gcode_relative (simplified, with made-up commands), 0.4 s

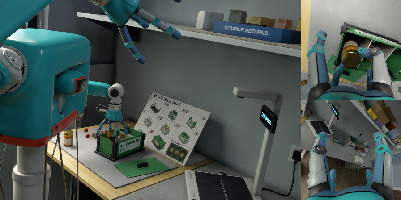R 409 -304 695, 75 51 -43, 54 -84 -4, 126, tips 0 -73 123, 72 0 123, 0 72 123, -72 0 123. L 157 520 123, 0 1 -100, -53 85 0, 39, tips 0 26 122, 76 0 122, 0 -26 122, -76 0 122. Base. Camera 486 -1010 730, -10 96 -26, 98 14 12

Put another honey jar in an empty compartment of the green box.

T2 G91 G1 X-0.2 Y0.4 Z-19.1 A0.0 B0.0 C0.0 S24.3
